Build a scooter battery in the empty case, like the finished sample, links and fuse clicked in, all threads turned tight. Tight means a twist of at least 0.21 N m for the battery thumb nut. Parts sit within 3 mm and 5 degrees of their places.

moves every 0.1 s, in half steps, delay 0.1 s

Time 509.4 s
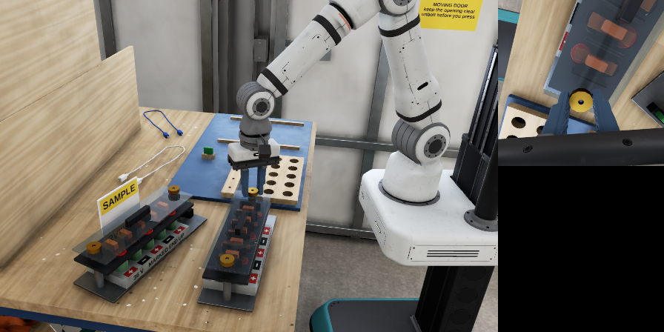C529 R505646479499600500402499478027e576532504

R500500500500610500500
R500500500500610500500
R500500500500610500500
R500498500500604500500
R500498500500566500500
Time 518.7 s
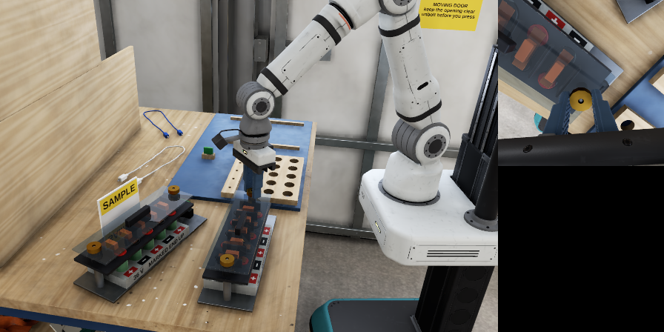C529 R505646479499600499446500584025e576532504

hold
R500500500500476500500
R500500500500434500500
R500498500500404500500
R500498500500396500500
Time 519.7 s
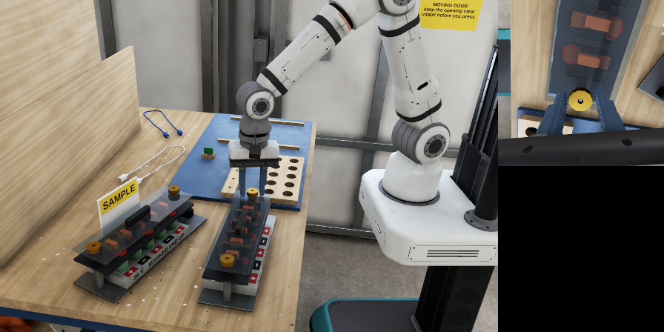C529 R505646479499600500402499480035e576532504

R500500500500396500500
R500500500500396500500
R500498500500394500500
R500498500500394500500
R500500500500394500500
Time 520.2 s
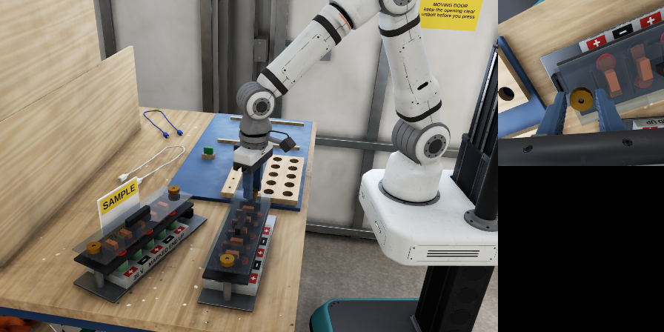C529 R505646479499600500462499408035e576532504

R500500500500394500500
R500500500500394500500
R500500500500394500500
R501500501500394500500
R500500500500396500500
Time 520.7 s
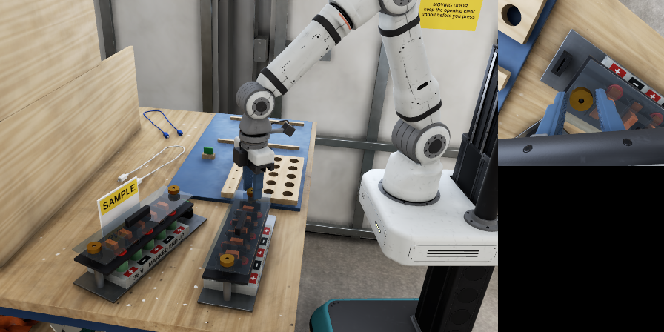C529 R505646479499600499556500417035e576532504

R500500500501396501500
R500500500501394501500
R501498499500394500500
R500498500500394500500
R500500500500394500500
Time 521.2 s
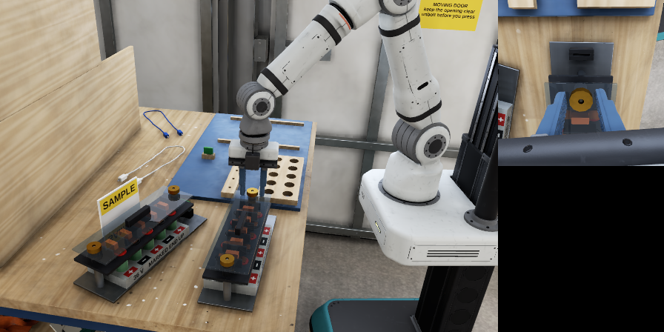C529 R505646479499600500600501500035e576532504

R500500500500418500500
R500500500500460500500
hold
hold
R500500500500500500465
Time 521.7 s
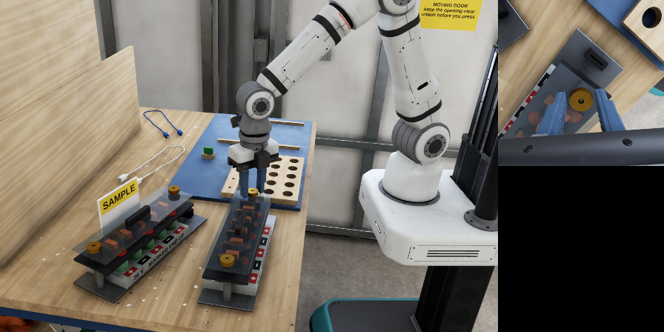C529 R505646479499600500584501554035e576532504

hold
hold
hold
hold
hold
R500500500500522500500
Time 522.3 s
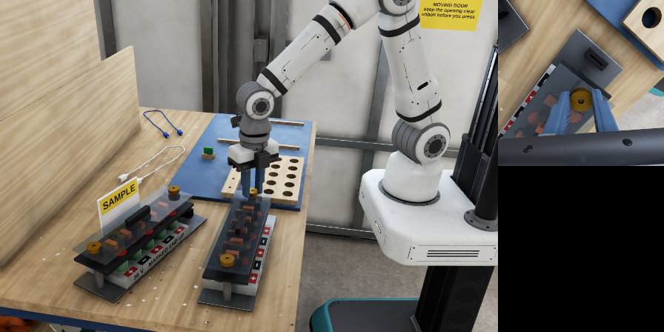C529 R505646479499600500584501554025e576532504

R500500500500562500500
R500500500500592500500
R500500500500600500500
R500500500500600500500
R500500500500600500500
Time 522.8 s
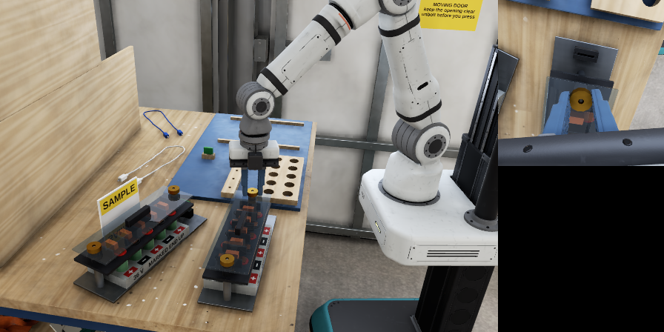C529 R505646479499600500600501500025e576532504

R500500500500600500500
R500500500500600500500
R500500500500600500500
R500500500500600500500
R500500500500600500500
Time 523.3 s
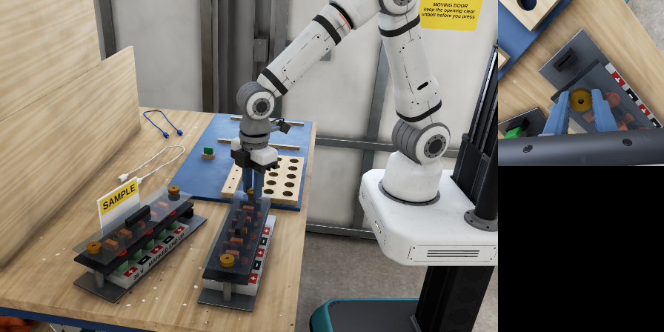C529 R505647479499600500560500420025e576532504

R500500500500600500500
R500500500500594500500
R500500500500582500500
R500500500500572500500
R500500500500568500500
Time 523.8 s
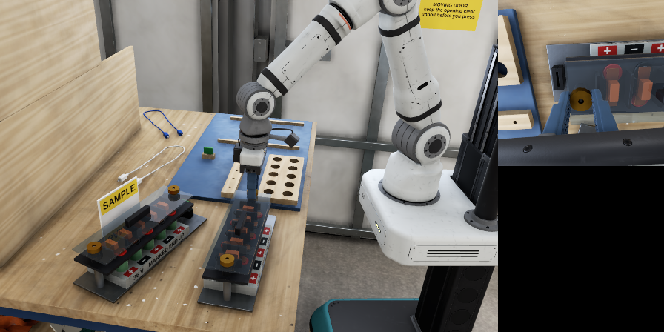C529 R505647479499600500478499403025e576532504

R500500500500554500500
R500500500500528500500
hold
hold
hold
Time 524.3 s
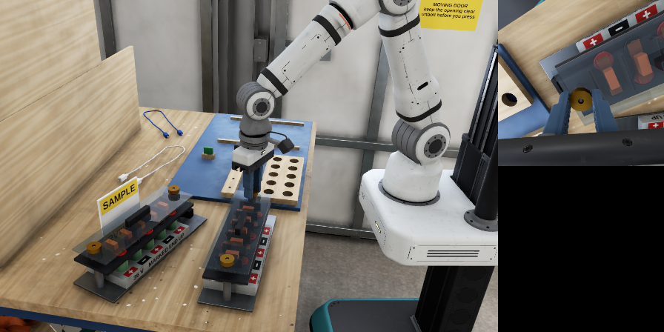C529 R505647479499600500445499416025e576532504

hold
R500500500500504500511
hold
R500500500500502500500
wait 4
R497478508500496500500
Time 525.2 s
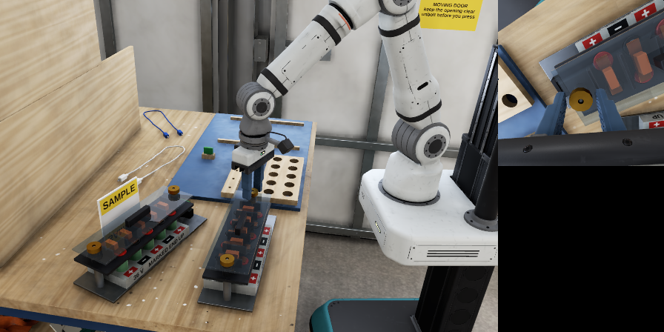C529 R505647479499600500444499417036e576532503

R494458520500488500510
R487462536500478500500
R481478550500468500500
R478494556500464500500
R478500559500462500500
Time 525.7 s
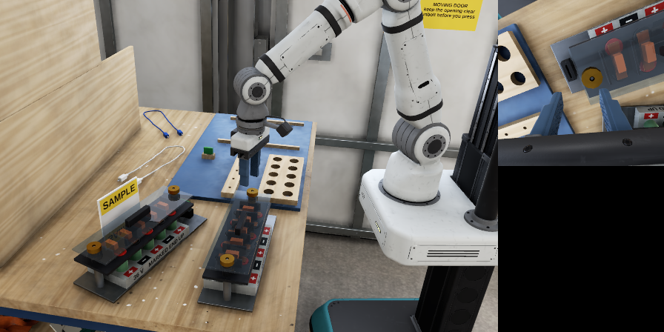C529 R502640486499600500458499409046e579531507

R478504559500462500500
R477504557501462499500
R479504557503462500500
R479504557501464501500
R478504559500464500500
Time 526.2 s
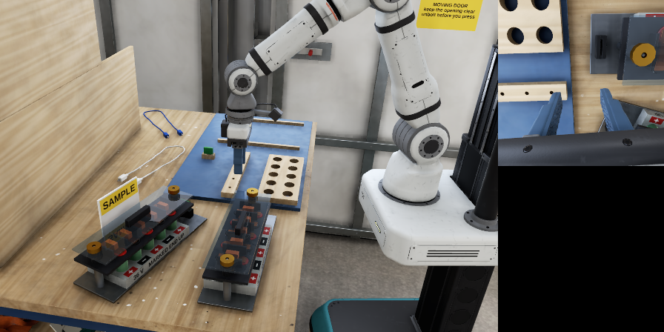C529 R496640502499600500492500400046e575532512

R478502559500462500500
R478502559500462500500
R479502557500462500500
R477504557501462501500
R477506557501464501500
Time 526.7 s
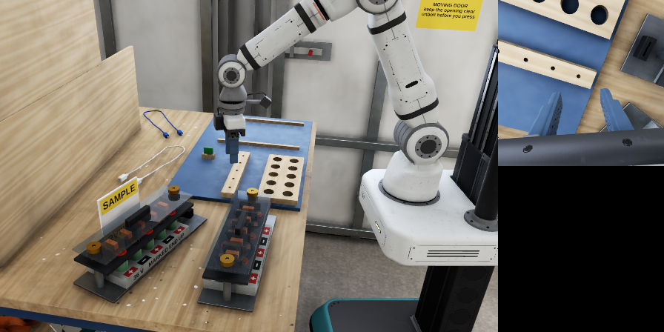C529 R490641517499600499526499404046e570534517

R478504559501464501500
R478504559500462500500
R478502559500462500500
R479502557501464499500
R479504557503464500500
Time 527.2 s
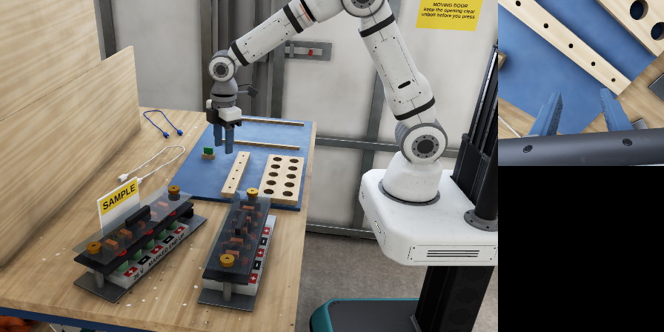C529 R484643533499600499558500419046e565537523

R477504557501462501500
R478504559500462500500
R478502559500464500500
R479504557500464500500
R479504557501462501500
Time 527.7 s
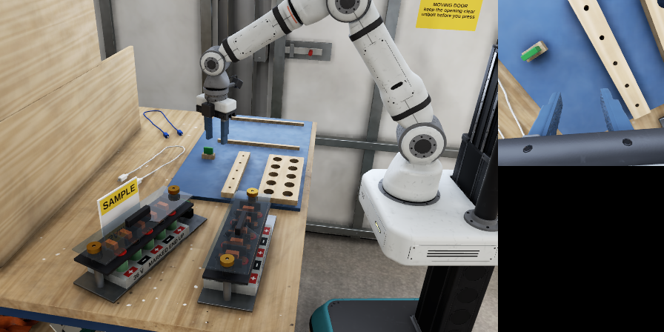C529 R479644549500600500582500443046e559541530

R478504559501462501500
R478506556500464500500
R480518554500466500500
R481530547500470500500
R488534531500480500500
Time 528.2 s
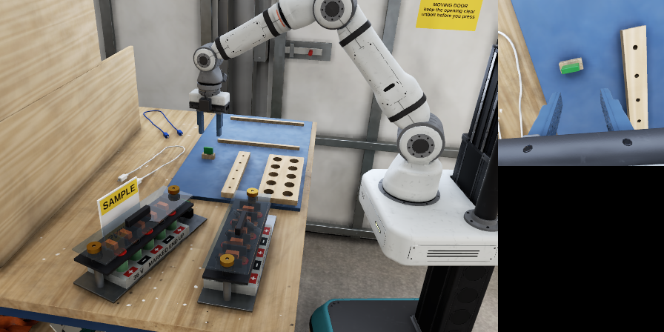C529 R473646564499600500597501474046e553547538

R494532514501490501500
R498520504
R501506501
hold
hold
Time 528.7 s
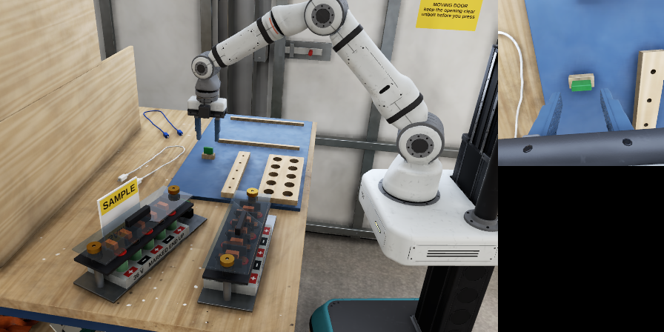C529 R471652569499600500599501484046e550551540

R500512500
R500526500500502500500
R500536500
R501538499
R501532499
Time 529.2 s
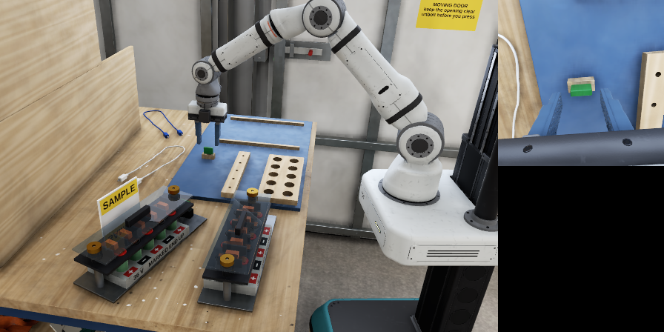C529 R471657569499600500599501483046e548552541

R500522500
R500510500
hold
hold
R500500500500500500460
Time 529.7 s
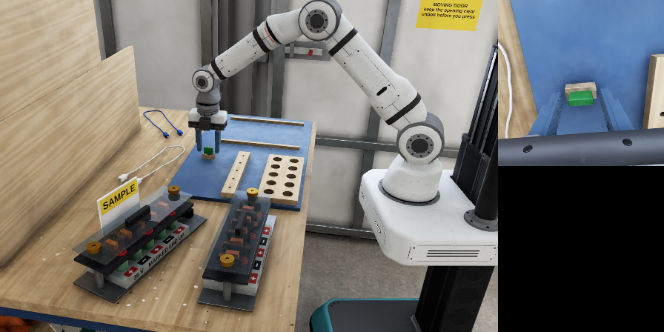C529 R471662569499600500599501483046e547554542

R500500500500500500460
R500500500500500500460
R500498500500500500461
hold
hold
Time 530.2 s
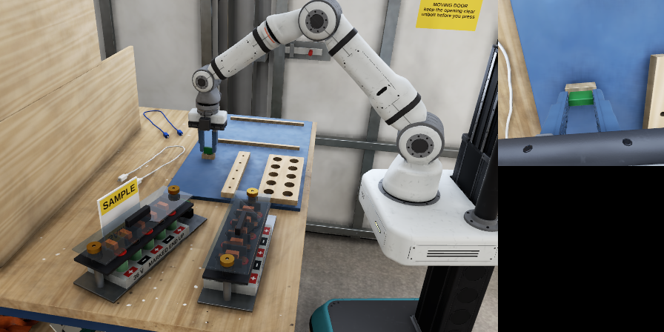C529 R471662569499600500599501483028e547554542

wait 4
R503478497
R506454492
R514436474
R522436453
R531454428499502499500
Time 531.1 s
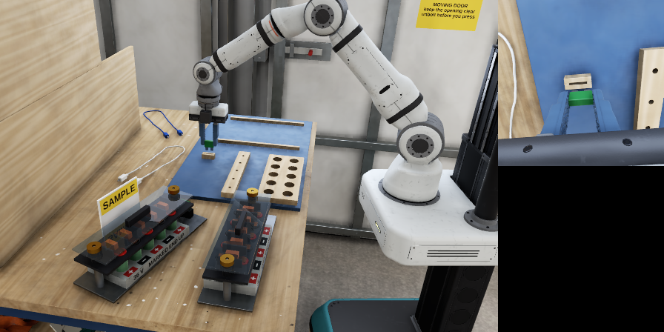C529 R472654566499600501599501483028e551550539

R540476411
R545492404
R543498403500500500500
R543500403
R543500403
